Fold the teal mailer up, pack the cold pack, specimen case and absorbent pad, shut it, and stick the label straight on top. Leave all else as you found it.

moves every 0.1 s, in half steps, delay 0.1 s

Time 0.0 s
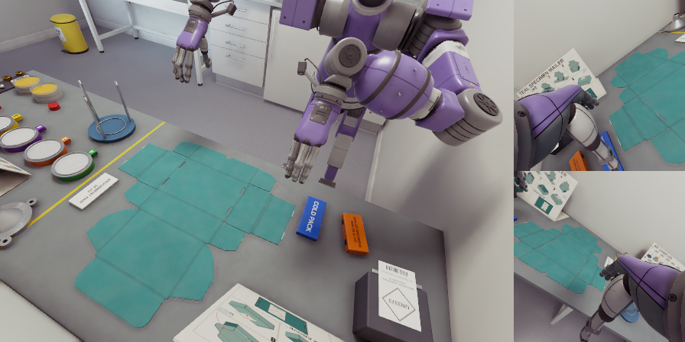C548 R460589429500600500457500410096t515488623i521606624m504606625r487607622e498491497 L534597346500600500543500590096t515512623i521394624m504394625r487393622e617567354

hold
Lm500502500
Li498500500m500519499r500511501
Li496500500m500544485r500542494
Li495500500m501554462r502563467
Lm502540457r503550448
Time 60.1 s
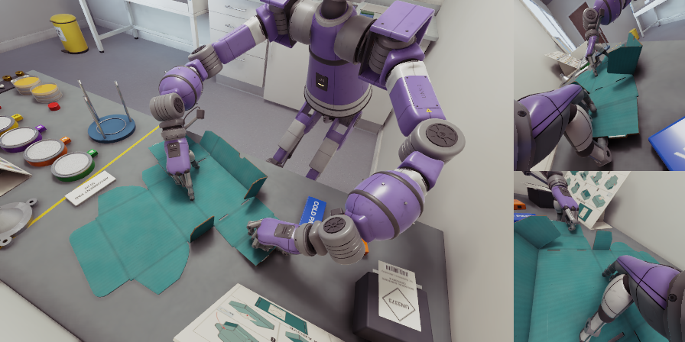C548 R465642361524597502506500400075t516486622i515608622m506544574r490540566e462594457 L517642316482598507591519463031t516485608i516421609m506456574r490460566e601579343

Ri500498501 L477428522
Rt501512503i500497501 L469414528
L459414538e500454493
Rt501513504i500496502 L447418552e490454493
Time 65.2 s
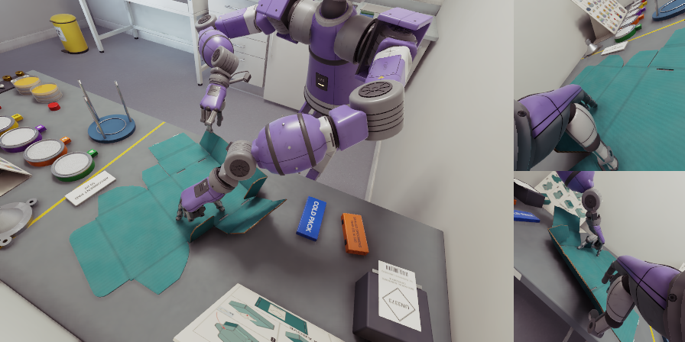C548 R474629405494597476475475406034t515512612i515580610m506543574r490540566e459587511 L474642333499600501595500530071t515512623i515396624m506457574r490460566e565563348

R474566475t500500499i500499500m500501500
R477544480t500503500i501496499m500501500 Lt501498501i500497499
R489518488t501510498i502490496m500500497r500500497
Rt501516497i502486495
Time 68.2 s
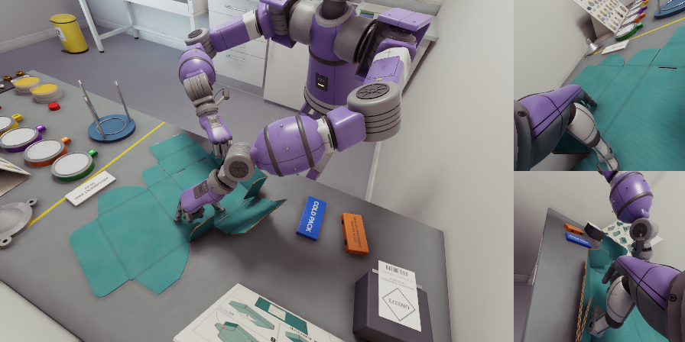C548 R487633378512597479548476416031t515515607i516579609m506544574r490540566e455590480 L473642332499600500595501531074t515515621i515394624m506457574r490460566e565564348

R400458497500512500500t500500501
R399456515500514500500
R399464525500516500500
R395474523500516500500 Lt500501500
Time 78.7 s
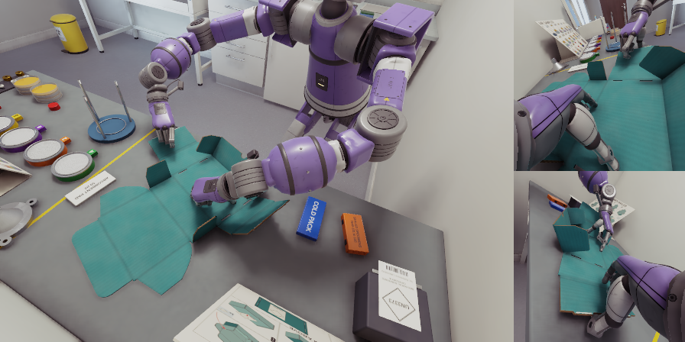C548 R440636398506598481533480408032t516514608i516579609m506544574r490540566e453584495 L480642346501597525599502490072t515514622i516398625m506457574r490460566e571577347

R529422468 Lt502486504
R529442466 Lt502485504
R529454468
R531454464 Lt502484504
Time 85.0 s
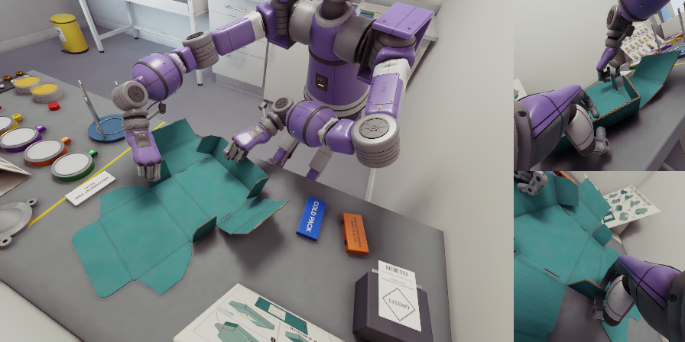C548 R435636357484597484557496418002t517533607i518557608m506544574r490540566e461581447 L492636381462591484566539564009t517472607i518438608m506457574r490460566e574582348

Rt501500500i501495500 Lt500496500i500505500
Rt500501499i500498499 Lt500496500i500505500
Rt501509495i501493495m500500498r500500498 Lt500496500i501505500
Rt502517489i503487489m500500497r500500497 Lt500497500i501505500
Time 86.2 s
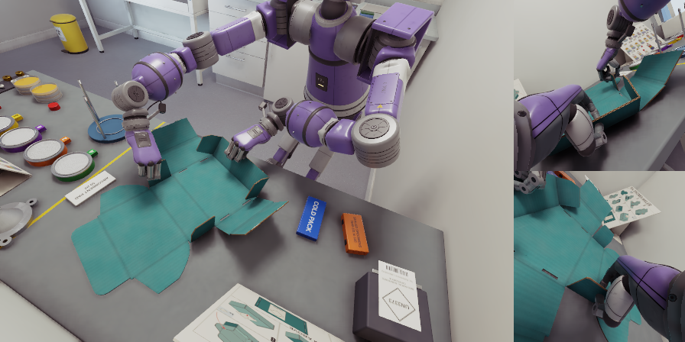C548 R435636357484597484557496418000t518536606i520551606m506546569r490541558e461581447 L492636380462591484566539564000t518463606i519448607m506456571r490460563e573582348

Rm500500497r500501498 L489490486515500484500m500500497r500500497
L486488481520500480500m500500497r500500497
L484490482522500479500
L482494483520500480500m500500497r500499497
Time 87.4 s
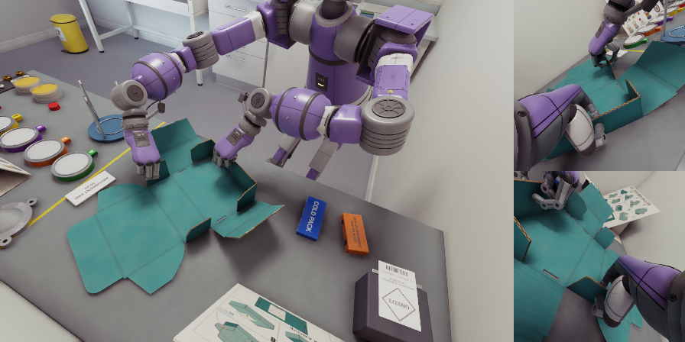C548 R435635357484597484557496418000t518536606i520550607m506548568r490542556e461581447 L487634375490599512572499569000t518464606i519451608m506452568r490458556e572571346

R509484508488510511500 L493500490498504501500
R518480514482506516500 L492498489498506501500
R525480516479500518500t504523484m500499498r500501500 L493498490498506501500
R532486519480498520500 L494498492
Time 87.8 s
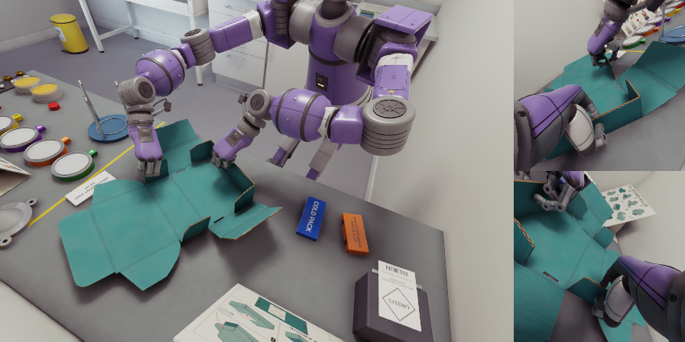C548 R436632359474594477554494416000t517536606i520550607m506548568r490542556e456582460 L486634373491599512575499566000t518465606i519451608m506452568r490458556e573570346

R534490519480498520500 L495498494
R536494518480496520500 L494498495
R536498521480496520500
R536500521480496520500
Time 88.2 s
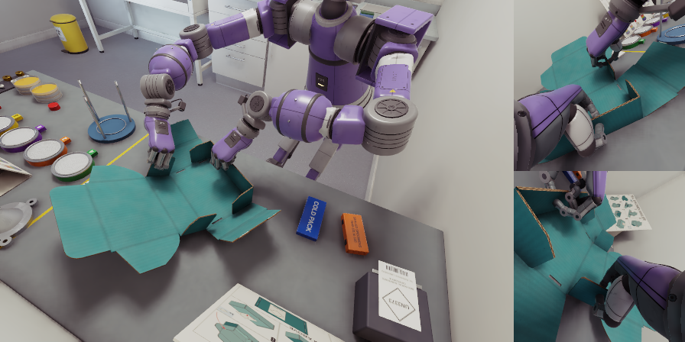C548 R440629362461585464556491418000t517536607i520550607m506548566r490543556e453583472 L485634372491599512576499565000t518465606i519451608m506452568r490458556e573570345

R537504522478496521500m500499498
R536508521480496520500 L495500496
R534512522482496519500
R533516520482496519500m500499498
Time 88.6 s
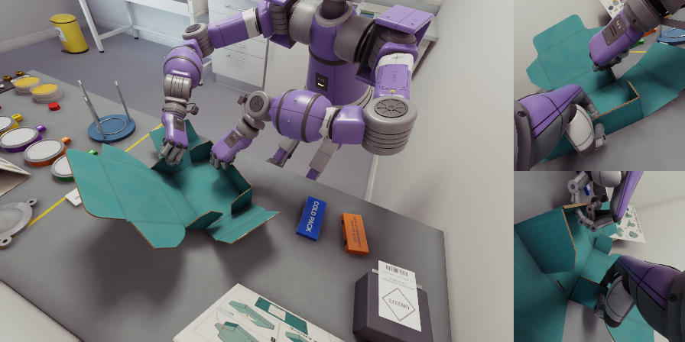C548 R446629366449571451559488420000t516537606i519551608m506546564r490543556e454588482 L485634372491599512576499565000t517465607i519451608m506452568r490458556e573570346

R533520518481496522500 L495500496
R530524517481496522500
R526524515483496520500i505481483 L495500496
R518520511484498519500
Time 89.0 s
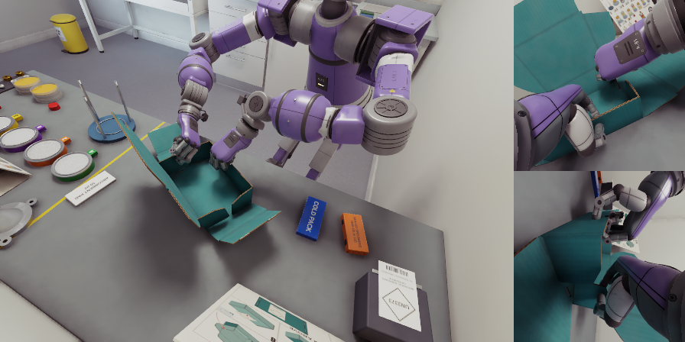C548 R451631369441556442563486424000t516537606i519551608m506545563r490543556e459599489 L485634372491599512576499565000t517465606i519451608m506452568r490458556e572570346

R512516506486498518500
R507512502486500515500
R506510501488500514500 Lt502481489i503514488m500501499r500499500
R504508499493500510500 L501496502t500493497i501505496m500500499
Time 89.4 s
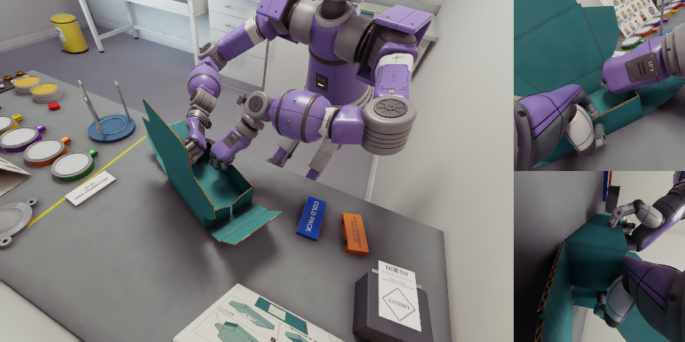C548 R452632370435542436565486425000t516537606i519551608m506545563r490543556e465608492 L485634372491599512576499565000t518465606i519451608m506452568r490458556e572570346

L505494506497500502500t500501500i500499500m500499500r500501500
R503508500 L508492511t500502500m500500499r500501500
L511488512497500502500t500501500m500501500
L506468508t500501500m500501500
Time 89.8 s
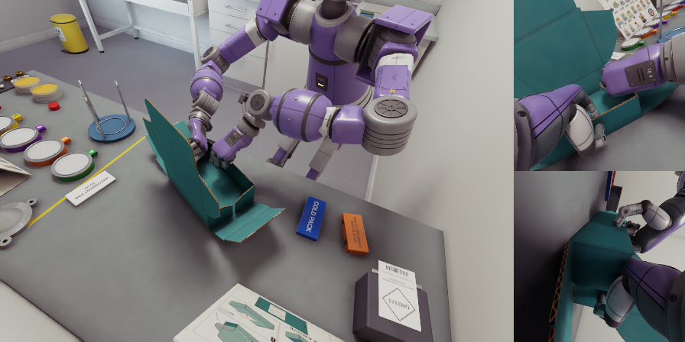C548 R453632370435539435566487426000t516537606i519551608m506545563r490543556e466608492 L486633373490599511576501565001t517466607i519450608m506451568r490458556e573570345

R498508501498500501500 L504446502t500503500i499497501e504464495
L502434493t500508500i498487499m500502502r500501504e510456493
L506436485498504501500t500502500i498490499m500502503r500501505e523462490
L512446469496512505500t500505500i499491499m500501502r500501506e540470487
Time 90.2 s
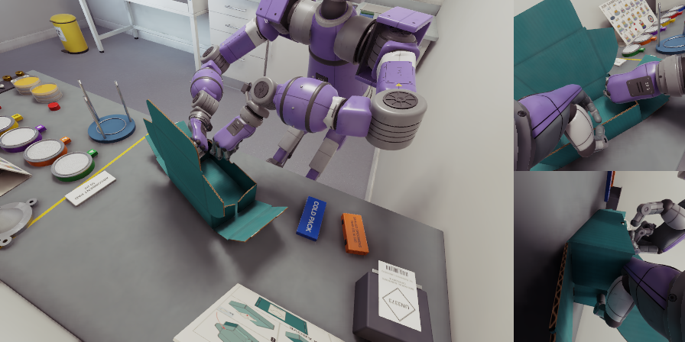C548 R453632370435539435566486426000t516537606i519551608m506545563r490543556e466608492 L487622373489599510576502565009t517472607i518441609m506453569r490459558e575563344

L517454455494522509500t500504500i500496500m500502503r500501505e561472485
L523460443493526510500t499510501i499492500m500502503r500500504
L525460439492528509500t499505500i499496500m500502503r500500503
Rt507522485 L526466438492526509500t498507500i499493499
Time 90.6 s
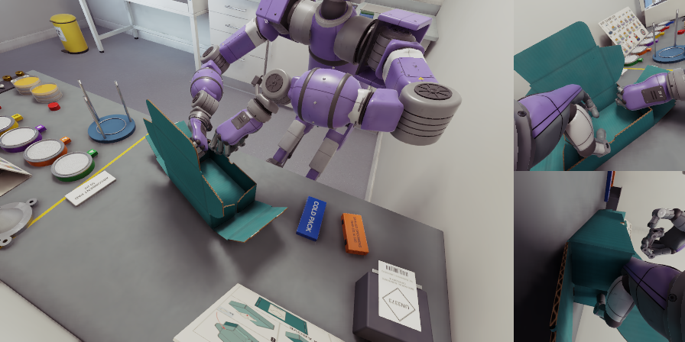C548 R453632370435539435566486426000t516537606i519551608m506545563r490543556e466608492 L490613364484598507584510553019t517479607i517432608m506456573r490460565e589558341

L525468436493526510500i500496499
L528474437493526510500t499509506i499492500
L529480436492528509500t500506505i500496500
L534486435492528509500t500507508i499492504e556488505
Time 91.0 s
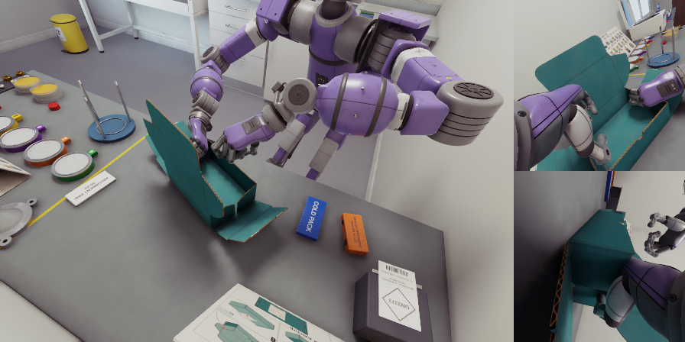C548 R453632370435539435566486426000t516537606i519551608m506545563r490543556e466608492 L496606351479598505592518535030t515486611i516425608m506456574r490460566e603557341

L535490434492528509500i499495503
L535492434493526510500t500506509i499491511
L536494431493526510500t500505507i499495508
L537496430492526509500t501508506i500493511
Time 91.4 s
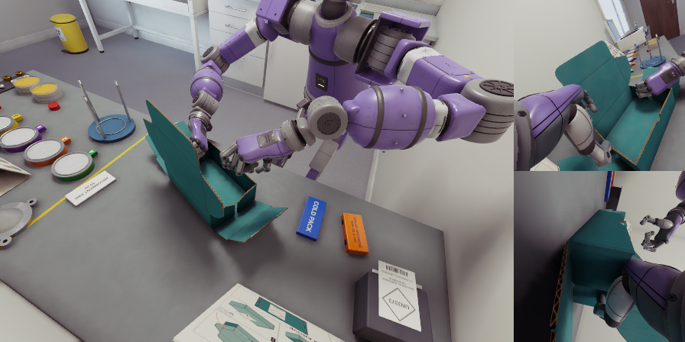C548 R453632370435539435566486426000t516537606i519551608m506545563r490543556e466608492 L503604337473596505595526516043t515494620i515415617m506456574r490460566e614556342

L537496432492528509500t502503503i500498504
L537496435492528509500t500507502i500494505
L537498435492528509500t500503500i500497502
L538502437491528512500t499508500i500493502
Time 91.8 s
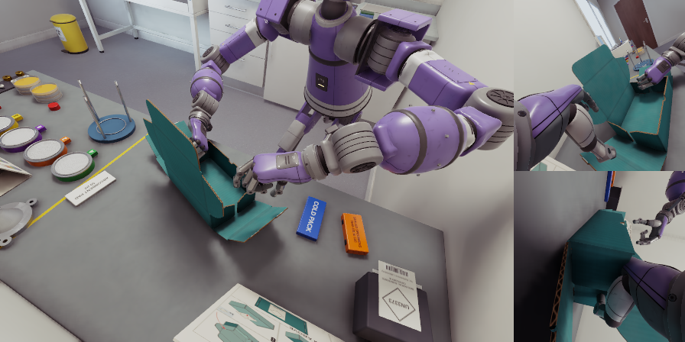C548 R453632370435539435566486426000t516537606i519551608m506545563r490543556e466608492 L510603324468595505595532497054t516501625i515408625m506456574r490460566e618563343

L536512441491528512500t499505499
L537524445490528510500t499507499i500493500e487526500
L536534451492528509500e479522498
L537544452492528509500t500504499i500495499
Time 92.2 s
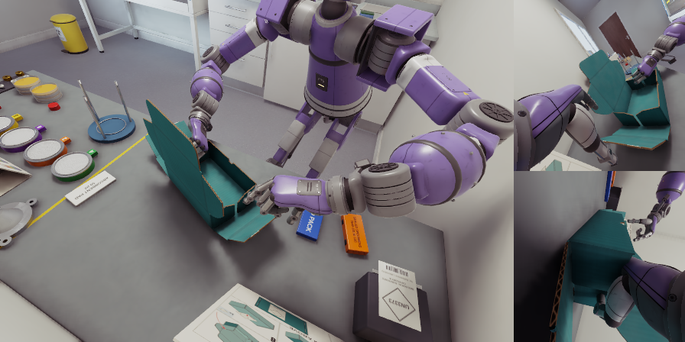C548 R453632370435539435566486426000t516537606i519551608m506545563r490543556e466608492 L517605313462592506590538479063t515508624i515402626m506456574r490460566e617567343

L535550454492526509500t500501500
L535554456490526510500t500502500i500496499
L533550460492526509500
L522534473
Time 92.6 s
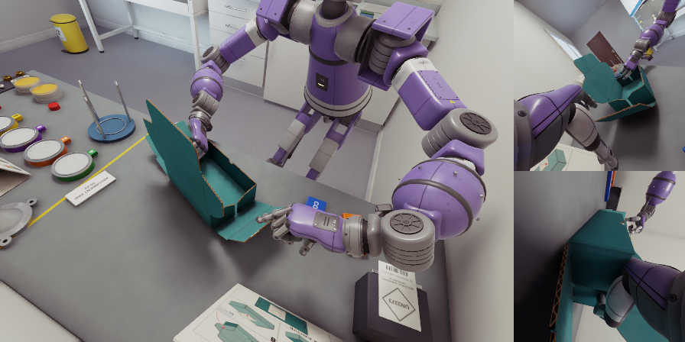C548 R453632370435539435566486426000t516537606i519551608m506545563r490543556e466608492 L525616303456590509580543458070t515511623i515397624m506456574r490460566e605575342

L507512490498506501500
hold
L500502500499500498500
hold
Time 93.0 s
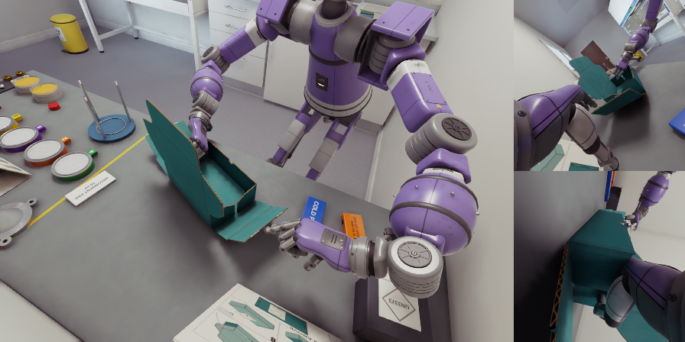C548 R453632370435539435566486426000t516537606i519551608m506545563r490543556e466608492 L527619301455589510577544453071t515512623i515396624m506456574r490460566e603576342

Rt508522485i505482482 L499500498
hold
hold
Li501498499m500500502
Li503498500m499498516r500501508
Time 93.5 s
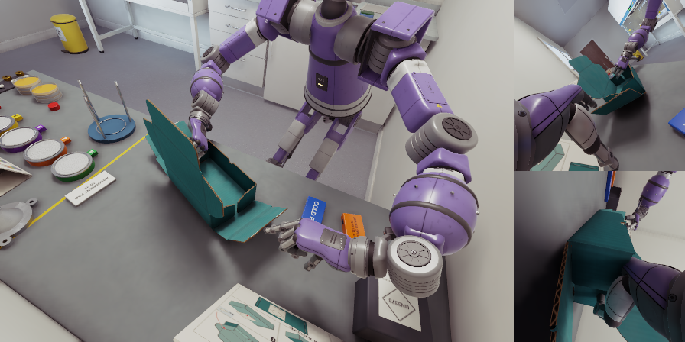C548 R453632370435539435566486426000t516537606i519551607m506545563r490543556e466608492 L527619301456589510577543453071t515512623i515396624m506456574r490460566e603576342

Li505498500m498484537r499498529
Li505497499m498452545r498469552
Lm499443532r497442545
Lm500461512r499443523
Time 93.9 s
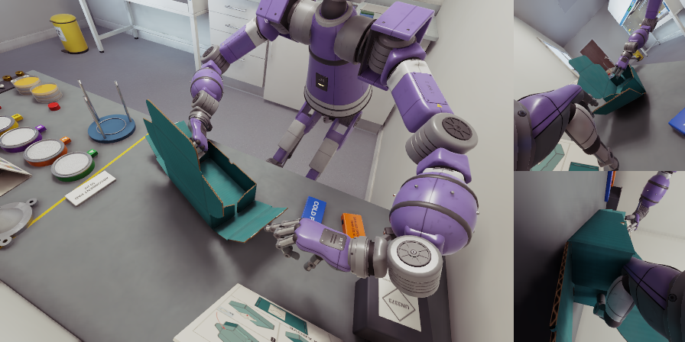C548 R453632370435539435566486426000t516537606i519551607m506545563r490543556e466608492 L527619301456589510577543453086t515512623i520396625m504426621r489445611e603576342

Lm500480501r500468504
Lm500492500r500485498
Lm500495500r500492499
Lr500494499
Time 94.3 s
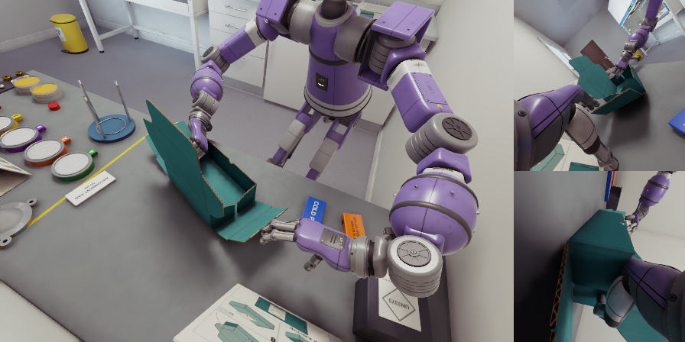C548 R453632370435539435566486426000t516537606i519551607m506545563r490543556e466608492 L527619301456589510577543453096t515512623i521398625m504396626r488399623e603576342

hold
Rt509522486
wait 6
R497506500 L498514501t500498501i500498500m500502500r500502500e501516504
R496504498 L498528504501498502500t500496502i500501500r500503500e500530507
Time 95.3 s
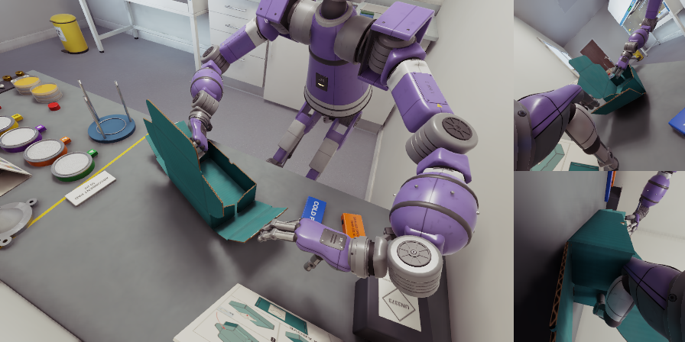C548 R453632370435539435566486426000t516537606i519551607m506545563r490543556e466608492 L527619301456589509577543453096t515512623i521398625m504394626r488394622e603577342

R496502498 L498538507t500494502i500499500m500500499r500504500e502528509
R496500495 L496534505501496502500t500485502i500504501m500502500r500505500
L493532508t500497500i500503500m500504500
L493526510500498503500t500496501i500504501m500503501r500505500
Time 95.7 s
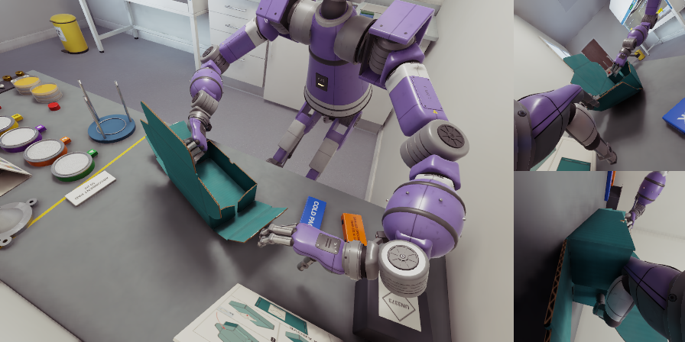C548 R452631369434538435566487426000t517537606i519551607m506545563r490543556e466608492 L526626302455589509578544455086t515500625i521401626m504397625r488400622e603581344

L488518514t500483501i500511501m500507500
L483506518t500499500i500503500m500504500r500503500
L466482528504506502500t500504498m500504500
R498504501 L452462539506514505500t500503499i500499500m500502500r500503500
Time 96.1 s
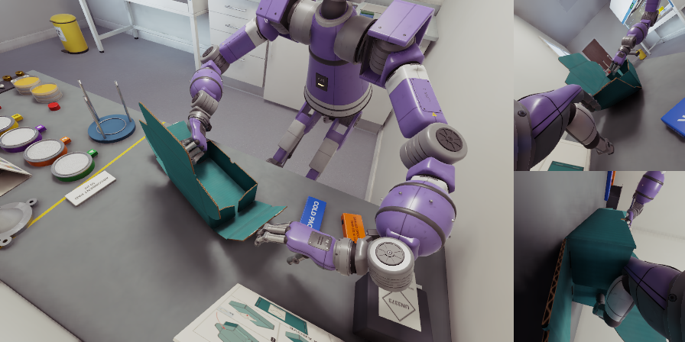C548 R452631369434538435566487426000t517537606i519551607m506545563r490543556e466608492 L522627306454588510577546455078t515498626i521406626m504403626r488403622e604583344

L443456545505518506500t501482500i500510501m500507500
L441462549508520507500t501473499i500515500m500509499r500503500
L444472549508518507500t502465495i500521499m500512499e460494497
L444478549508518507500t499515499i500494499m500499500r500502500e456500501
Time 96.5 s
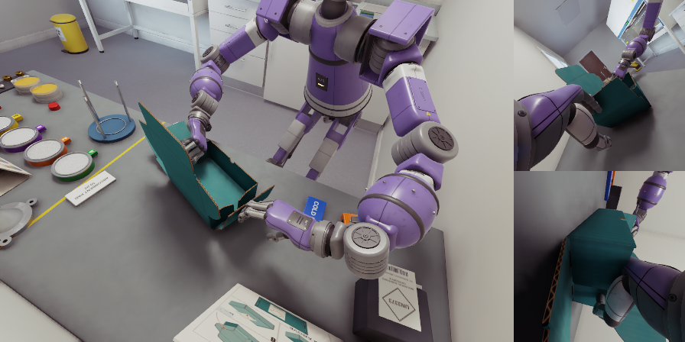C548 R452631369434538435566487426000t517537606i519551607m506545563r490543556e466608492 L511619316451585521568552448039t516472624i521422626m504414625r488407622e597582344

L446488548508518507500m500494500
L444496549509518506500t499512501i500501499m500508501r500515500
R500504500 L443506547509518506500t500501499i500504499m500507500r500509500
L446512545508518504500t500500499i500497499m500501500r499500500
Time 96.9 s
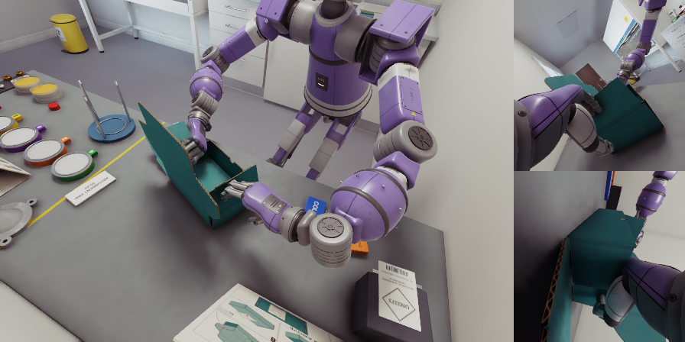C548 R452631369434538435566487426000t517537606i519551607m506545563r490543556e466608492 L501617325451582531560557443057t515489625i520418626m504416626r488416622e589583345

L453522540500516497500t500506500i501492500m500494500
L462526533493512490500t500502500i501495500m500498500r500499500
L472524523488508484500t500502500i501495500m500499500r500501500
L482520516487504482500i500499500r500502500
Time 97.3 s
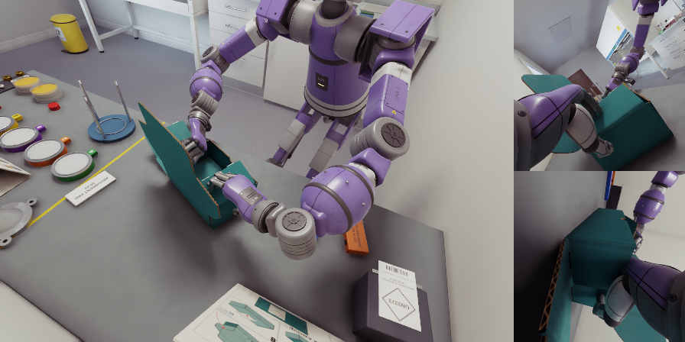C548 R452631369434538435566487426000t517537606i519551607m506545563r490543556e466608492 L492622333458584535556554436063t515492625i521414625m504414625r487414622e574584348

L488516511484502482500t500499500i500501500m500501500
L490516510484500482500t500497500i500503500m500503500r500502500
L490518507481500482500t500495500m500501500r500502500
L492520506478498481500t501483499i500509500m500505500r500504500
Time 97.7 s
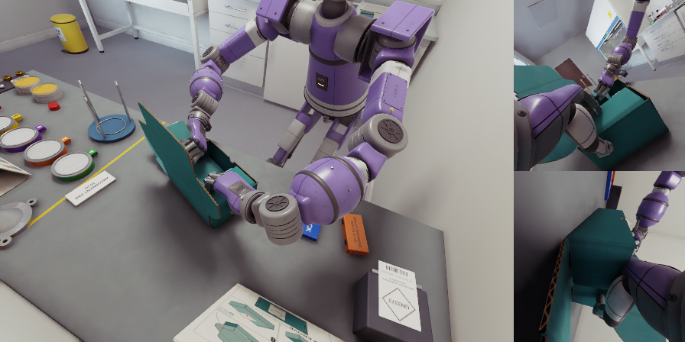C548 R452631369434538435566487426000t517537606i519551607m506545563r490543556e466608492 L490626335470592525561538431059t515490625i521415625m504416625r487416622e574582348

L495522506476498478500t502470495i499517499m500509499
L496524505476498478500t503467491i499520497m500512498r500504500
R501506502502500499500 L495522506480498480500t502477494i499514498m500508499r500505500
R504506502505500496500 L494522505482498483500t501491498i500506499m500502500r500503500
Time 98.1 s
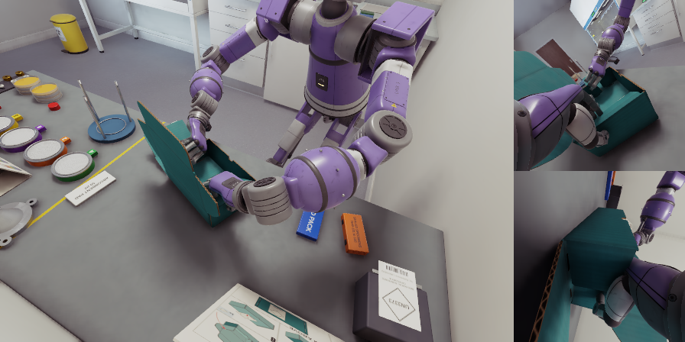C548 R452631369434538435565487426000t517537606i519551608m506545563r490543556e466608492 L490630335484598509566517427026t516469621i521428625m504427623r487420622e574579347

R506508501505500494500t508522487i505481481 L495524506484500485500t500502501i500499500m500497501r500499500
R506510501505498494500 L496528505485500486500t499504502i500498501m500498501r500499500
R507510502505498494500 L498528501486500485500m500500501r500502500
R506510501 L500524497486498485500t500506502i500499501
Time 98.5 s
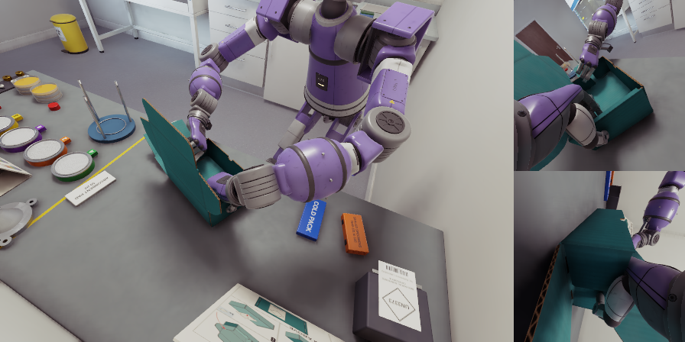C548 R452632370436543437565487425000t518537606i519551607m506545563r490543556e464606492 L490634336494600498568502426033t515473623i521425625m504425625r487421622e572578347

R504510499502500496500 L502522496485498486500t500502501m500499501r500507500
L502518496487500490500t501484496i500509498m500502499r500507500
R503506500502500499500 L504512495491500494500t501489498i500507499m500502500
L505506494t500496499i500504499r500504500
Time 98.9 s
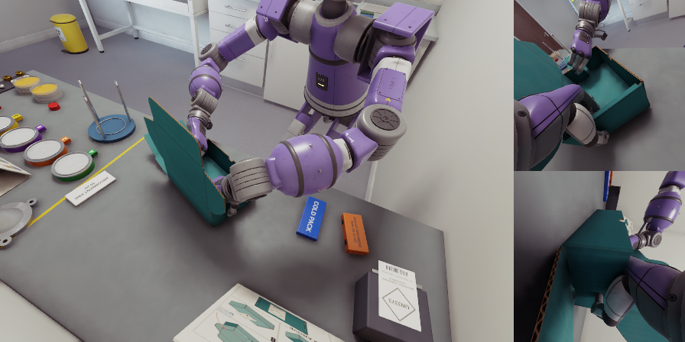C548 R453632370436544437565487425000t520537606i519551607m506545563r490543556e464606492 L491637335502599489568491427028t515470623i521428625m504426625r487428622e570577348

R502506499 L505502496497500500500t500498500i500503500m500502500r500503500
L504500495498500501500t500497500i500505500
R500506500 L505500494497500502500t500495499i500506499m500502499r500503499
L505502494t501493498i500507498m500503499
